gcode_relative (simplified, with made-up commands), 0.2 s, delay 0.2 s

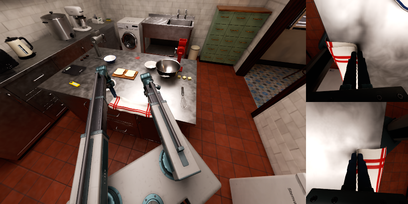R 484 -291 27, -33 -4 -94, -69 69 21, 3. L 730 -47 27, -33 -6 -94, 69 -70 -20, 3. Camera 28 -38 708, 54 -31 -78, -49 -87 0

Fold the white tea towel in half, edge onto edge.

T1 G91 G1 X15.8 Y-23.9 Z-0.1 A0.5 B0.6 C-0.1 S0.0
T2 G91 G1 X15.6 Y-23.5 Z0.2 A0.3 B0.4 C0.0 S0.0
